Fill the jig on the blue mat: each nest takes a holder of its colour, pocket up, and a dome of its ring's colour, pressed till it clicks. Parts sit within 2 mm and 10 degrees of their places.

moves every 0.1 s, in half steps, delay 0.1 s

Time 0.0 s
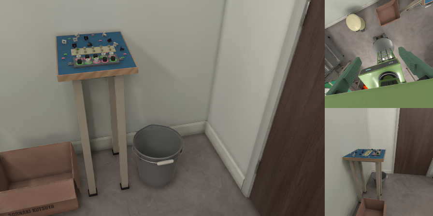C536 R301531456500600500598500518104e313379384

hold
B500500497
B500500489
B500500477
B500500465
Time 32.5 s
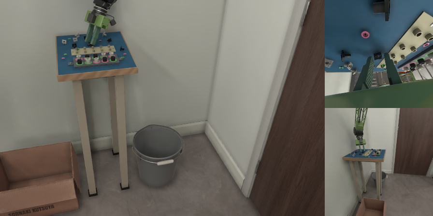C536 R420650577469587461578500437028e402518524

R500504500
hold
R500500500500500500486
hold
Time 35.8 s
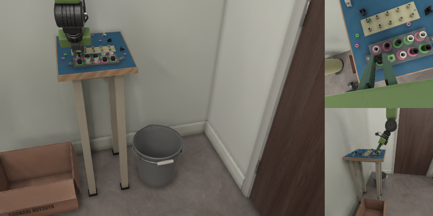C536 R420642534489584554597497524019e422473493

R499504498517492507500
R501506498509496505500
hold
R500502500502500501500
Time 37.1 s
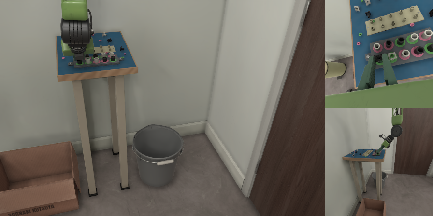C536 R420645533481574564596500529019e431482491

R500512500
R500512500
R501508498500500500510
R500506500500500500504
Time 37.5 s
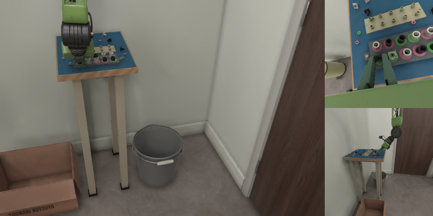C536 R420647532481574564596500529019e432484492

R500502500
hold
hold
hold
hold
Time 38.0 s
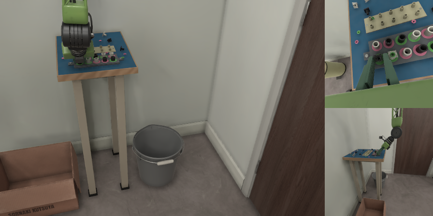C536 R420648532481574564596500529023e432485492

hold
R500482500
R500466500498500499500
R498468501493500494500
R494482505486500485500
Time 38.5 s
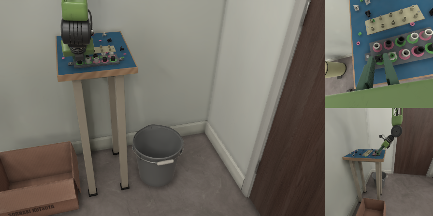C536 R420644532481575564596500529023e431481491

R490490512481500480500
R484488518477500479497
R479492523475500480500
R475494528473500479500
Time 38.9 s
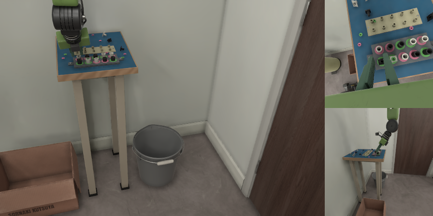C536 R418641535491584553595491530020e419472495

R469500535472498481500
R463502539471498485500
R458506542470500487500
R458510544469502491500
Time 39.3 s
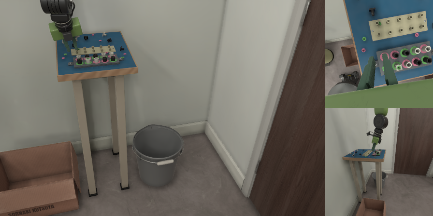C536 R412640542502594535593485533020e401467504

R467512534476502497500
R482512520484504499500
R490510514487504500500
R485510514489502501500
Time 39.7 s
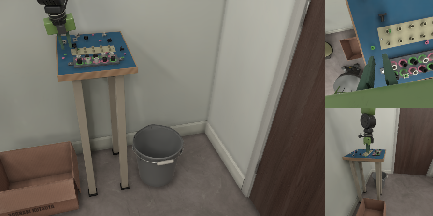C536 R405643549506598517593488534020e388469511

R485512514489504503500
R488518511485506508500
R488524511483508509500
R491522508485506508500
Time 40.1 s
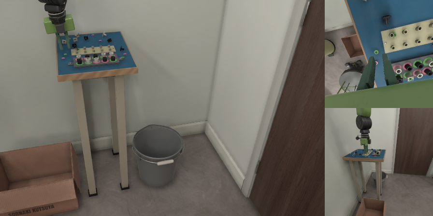C536 R402646552504600507595494532020e385473514

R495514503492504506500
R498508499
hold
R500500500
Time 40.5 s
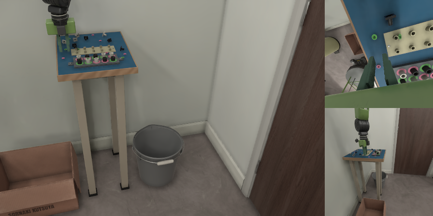C536 R400649553500600500596500529020e385477517

hold
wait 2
R498492506
R498486514
R495486525
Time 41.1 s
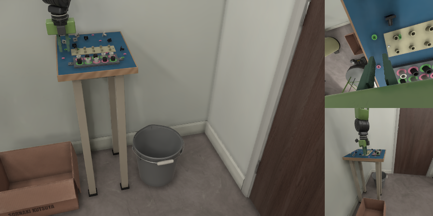C536 R400649553500600500596500529020e385477517

R491492537
R489500543
R490506541
R491512531
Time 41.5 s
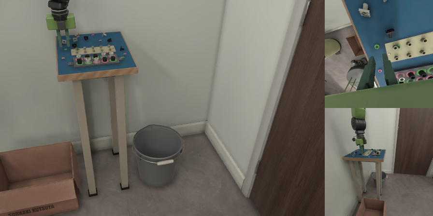C536 R399647560500600500596500529020e382477518

R495514517
R500508508
R501504502500500500500
hold
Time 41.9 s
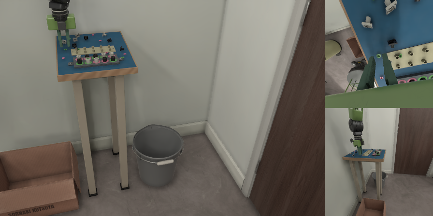C536 R397649565500600500596500529020e381480520

hold
hold
R499504498
R499510498
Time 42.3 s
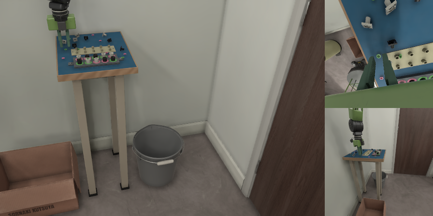C536 R397649565500600500596500529020e381481520

R500514500
R500514500
R500512500
R500508500
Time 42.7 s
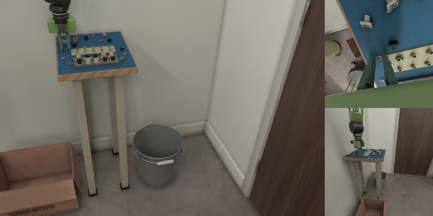C536 R397652565500600500596500529020e381483521

R500506500
hold
R500502500500500500490
hold
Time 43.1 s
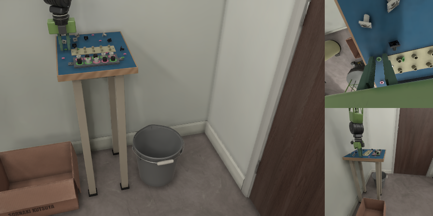C536 R397653565500600500596500529020e381484522

hold
hold
R500494500
R500484500
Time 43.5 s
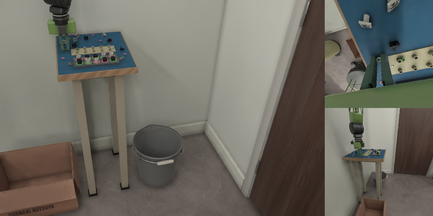C536 R397653565500600500596500529012e381484522

R507472492501498498500
R515458479502496499500
R525456464
R537462444
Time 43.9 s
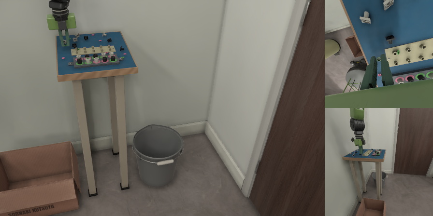C536 R399648563501600501595499530012e382478519

R547472435
R550480429500502500500
R549490427498504499500
R549498425498504501500
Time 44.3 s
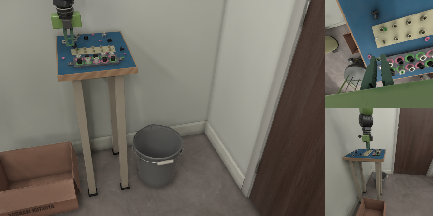C536 R409641547501600501596499529012e390470511

R548504431498502501500
R543508440
R530514455
R519516472
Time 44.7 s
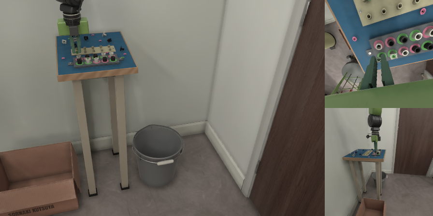C536 R419642533500600500596500528012e401468504

R508514488
R503508497500498500500
hold
R500502500
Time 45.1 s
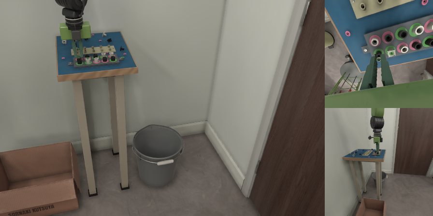C536 R421644530500600500596500529012e405470503

R500504500
hold
hold
hold
R498504499
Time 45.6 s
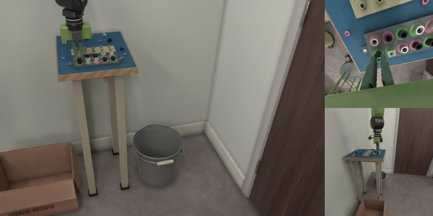C536 R421645530500600500596500529012e405470503

R498510499
R500512500
R501510498
R501506498
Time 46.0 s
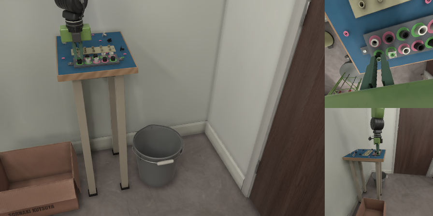C536 R421647530500600500596500529012e405472504

R500504500
hold
R500502500500500500505
hold
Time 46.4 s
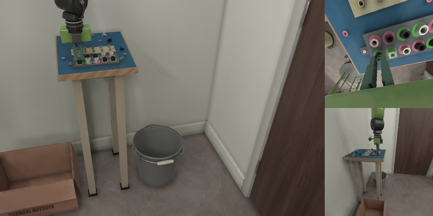C536 R421647530500600500596500529012e405472504

R500502500
hold
hold
R500496500
R500488500
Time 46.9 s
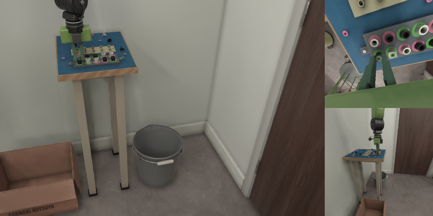C536 R421647530500600500596500529016e405472504

R500486500
R500490500500500500483
R500498500
R500502500
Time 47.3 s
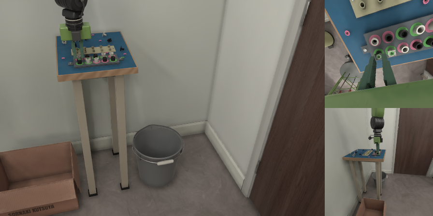C536 R421645530500600500596500529014e405470503

R500506500
R500508500
R500506500
R500506500
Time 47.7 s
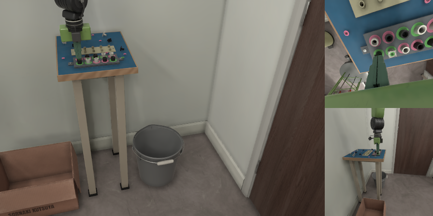C536 R421646530500600500596500529000e405471504

R500506500
R500506500
R500504500
R500504500
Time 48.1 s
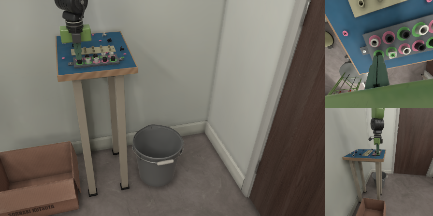C536 R421647530500600500596500529000e405472504

hold
hold
hold
R500502500
R500504500
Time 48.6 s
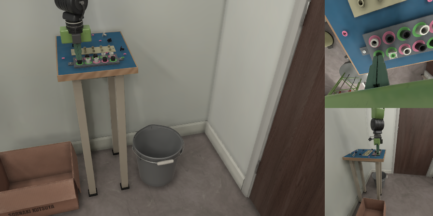C536 R421648530500600500596500529000e405473504

R500510500
R500518500
hold
hold
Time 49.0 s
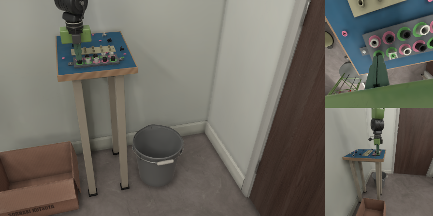C536 R421648530500600500596500529000e406473505

R500504500
R499492504
R491482516506506495500
R482476534513514491500
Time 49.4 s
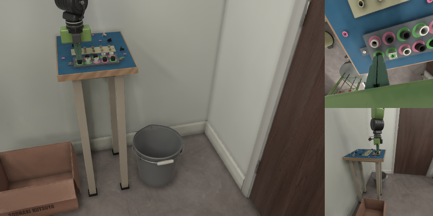C536 R421647530500600500596500529000e405472504

R470480558517514492500
R463486577521512494528
R460492578521510494500
R461494574518508495500
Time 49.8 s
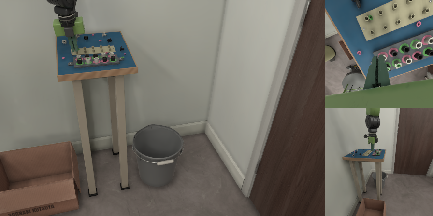C536 R414643544507599514598491518008e397469507

R460496578519506499500
R457498583520506502500
R450500590522508502500
R451504588522508502500
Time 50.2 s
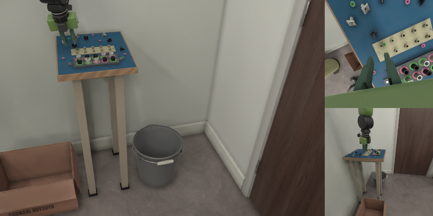C536 R406642559509596525598488512028e387471513

R454506584523510507500
R457508583524512509500
R462510572522512511500
R472512552519512514500
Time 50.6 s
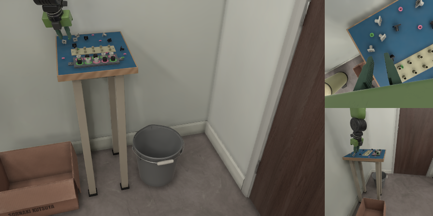C536 R395644580507591542600492501028e379476519

R485512531515510513500
R494510513510508509500
R497506503
R500504500
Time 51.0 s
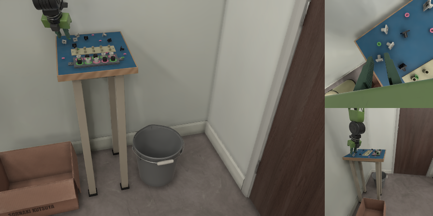C536 R392646586503587550600500494028e378480521

R500502500
hold
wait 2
R499506498500506500500
R499514498500510500500
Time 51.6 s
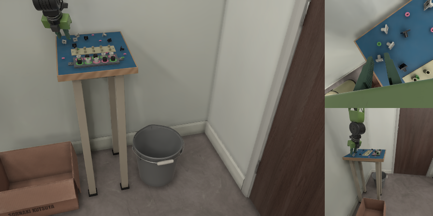C536 R392646586503587550600500494028e378481522

R498518499
R500518500
R500514500
R500512500
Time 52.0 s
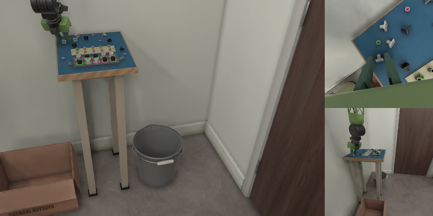C536 R391650586505587549599500490028e377484523

R500508500
R500506500
hold
R500500500500500500486
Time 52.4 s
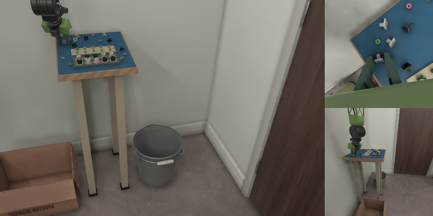C536 R391651586505587550599500490028e377486524

hold
hold
hold
R500496500
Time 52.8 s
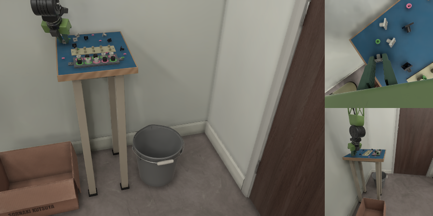C536 R391651586505587550599500490019e377486524

R500486500
R503478497494498498500
R505476489487494494500
R510476480479490492500
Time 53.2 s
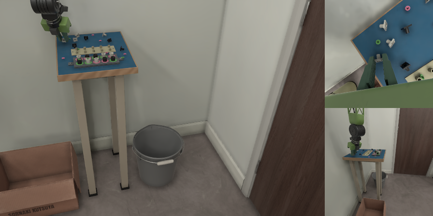C536 R391649585505587548600499490019e377483523

R517476470471490491500
R524478461467490490500
R527480452465490490500
R531486446465490492500
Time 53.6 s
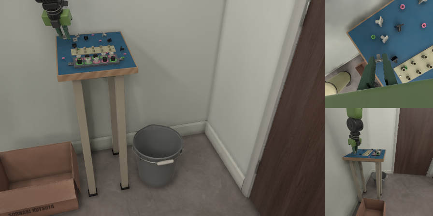C536 R395644579508595531600492499019e376476520

R535488444464492494500
R537490440462492493500
R535492437462494495500
R535494437464494496500
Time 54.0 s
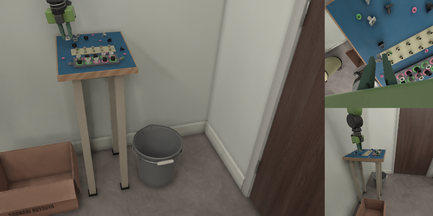C536 R402641566512599506599487509019e378473517

R537498438464494495500
R535500439463494497500
R534502443463494497500
R531502445463494497500
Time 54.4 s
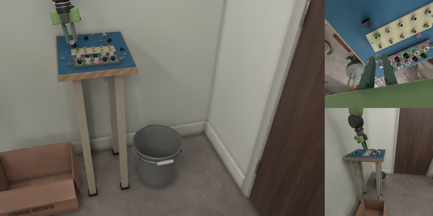C536 R409640555515598483598488516019e382475517

R527504450463494499500
R523506457463494499500
R521508465463494499500
R517508472466494500500
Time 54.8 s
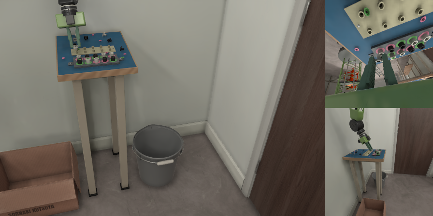C536 R416641542517588455597493524019e385483520

R510508480471494500500
R506506487479496500500
R502506494485498500500
R503504497
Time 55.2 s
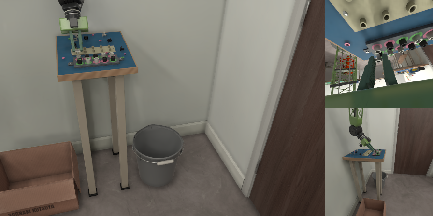C536 R419642537519576438596499528019e386493524

R500504500
hold
hold
hold
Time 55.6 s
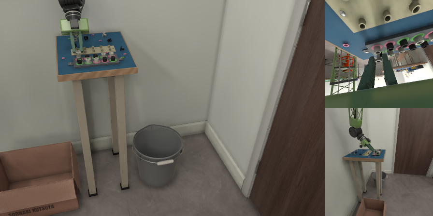C536 R419643537519575436596500529019e386495525

hold
R500502500
R499506502
R499510502
R500512500
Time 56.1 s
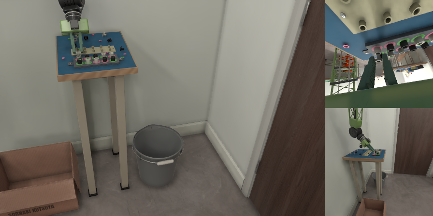C536 R419644537519575436596500529019e386496525

R500512500
R500510500500498500500
R500510500
R500510500
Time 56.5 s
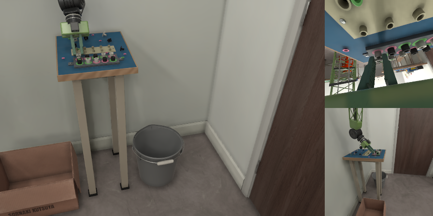C536 R419646537519575436596500529019e386498526

R500508500500500500510
R500504500500500500505
hold
hold
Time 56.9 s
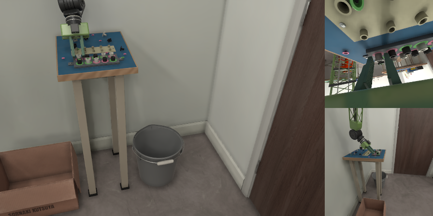C536 R419648537520575436596500529025e386499526

hold
hold
R500482500
R498464499
R496466501509502505500
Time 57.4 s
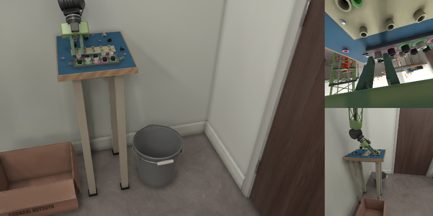C536 R419645537520575436596500529024e386498526

R493482504518502510500
R488488505525504514500
R479490506528502517496
R472494509530502517500
